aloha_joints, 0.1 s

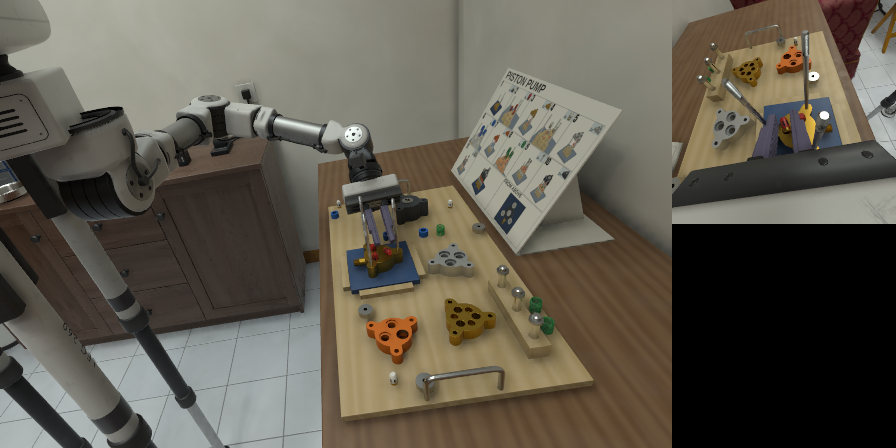R joints -60 91 103 110 40 56 80, 650 -122 88, -22 -77 -60, -96 29 -1, 18. Torso joints 604. Base. Camera 377 -665 504, 27 81 -52, 90 -41 -17
[-1.054, 1.584, 1.795, 1.922, 0.699, 0.973, 1.393, 0.16, 0.604, 0.000, 0.000, 0.000]

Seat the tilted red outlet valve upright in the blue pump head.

[-1.056, 1.590, 1.806, 1.931, 0.708, 0.947, 1.369, 0.16, 0.604, 0.000, 0.000, 0.000]
